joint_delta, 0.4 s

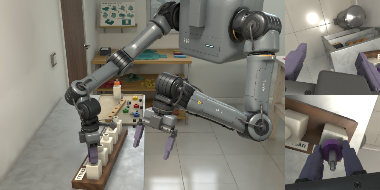R joints 53 4 -49 43 -80 -50 125, 561 -75 983, 0 1 -100, 25 97 1, 36. L joints 13 18 -24 118 41 -110 19, 490 220 1142, 33 1 -94, 50 -85 17, 94. Torso joints 638. Camera 966 874 1640, -52 -77 -36, -82 57 -1

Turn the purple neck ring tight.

R493491529492499468625512
